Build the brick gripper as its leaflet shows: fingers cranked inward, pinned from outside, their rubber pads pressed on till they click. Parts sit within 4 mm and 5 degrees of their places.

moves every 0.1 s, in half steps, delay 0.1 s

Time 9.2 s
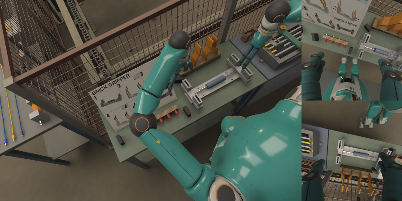C565 R593687380500600500426500433126t500425646i512574647m488574647e666638369 L508686357500600500574500567126t500575645i512426647m488426647e475647293

R501502508500490504500
R499502512500486504500e506508502
R499502516500480504500e506504500
R497502516502474506500e508514503
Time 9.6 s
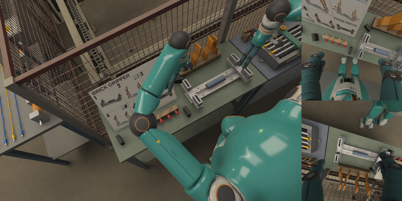C565 R592688382497600500434498425126t500425646i512574647m488574647e667640370 L508686357500600500574500567126t500575645i512426647m488426647e475647293

R497504518503468508500e509522507
R495506522503464508500e507526512
R492506525503460510500e505526514
R488510525505454510500e501528516
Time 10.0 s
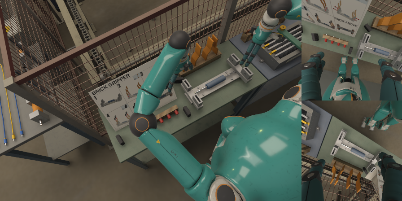C565 R591689386491600500453496412126t500425646i512574647m488574647e668644372 L508686357500600500574500567126t500575645i512426647m488426647e475647293

R486510525507450510500e497528518 L500502500
R480512523507446508500e494532524
R474510524509440507500e488526525
R467512522511434507500e484526527
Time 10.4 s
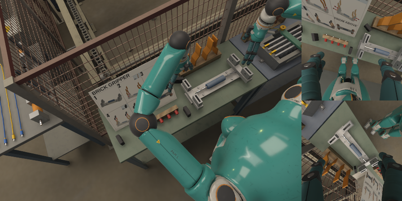C565 R586691392484599499497499400126t500425646i512574647m488574647e667652378 L508686357500600500574500567126t500575645i512426647m488426647e475647293

R465514520513432507500e478524528
R463512519514432505500e472520528
R457510515516430505500e468516528
R455510513518428503500e466508524
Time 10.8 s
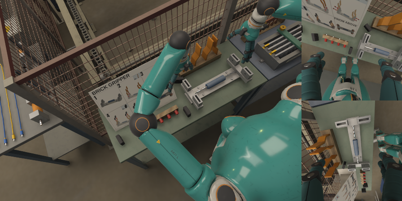C565 R579694396481598499542507409126t500425646i512574647m488574647e662656382 L509686357500600499574500567126t500575645i512426647m488426647e475647293

R455506511520428501500e462500525
R452508507520428497500e458496525
R452500507520430497500e457490521
R454500505522432495500e453488519
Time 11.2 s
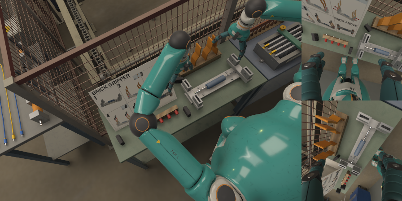C565 R567695398481598503586518453126t500425646i512574647m488574647e651656389 L508686357500600500574500567126t500575645i512426647m488426647e475647293

R458498505522436495500e457486515
R460494505522440493500e461480511
R464494504521442491500e460478509
R468494504521448491500e468476504
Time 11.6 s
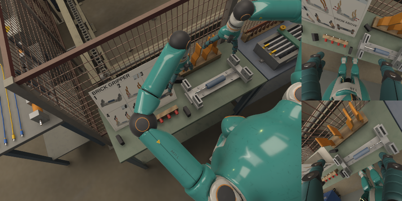C565 R558694399484598511599516501126t500425646i512574647m488574647e641652392 L509686357500600500574500567126t500575645i512426647m488426647e475647293

R472494504519454491500e470476502
R476490504517458491500e476476500
R482492503513464491500e476480500
R486492505511472491500e480484499
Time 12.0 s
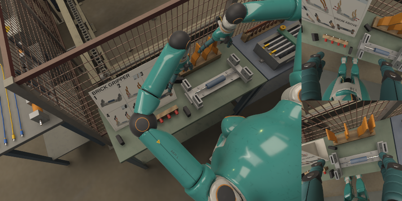C565 R553692400486597518595508531126t500425646i512574647m488574647e637648392 L508686357500600500574500567126t500575645i512426647m488426647e475647293

R488494503509478491500e484484499
R492492503508486495500
R496500500504492498500
R498496500502496500500
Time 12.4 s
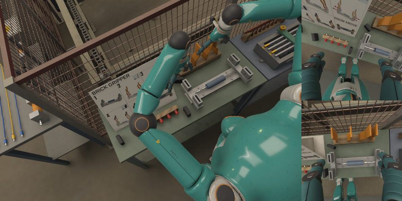C565 R551691401488597522590500545126t500425646i512574647m488574647e633645392 L508686357500600499574500567126t500575645i512426647m488426647e475647294

hold
hold
hold
R485508509t500502500i500498500m500498500 L485508487t500497500i500503500m500503500e487492481
R467514518t500511500i500489500m500489500 L468516472500502500500t500489500i500511500m500511500e471488462
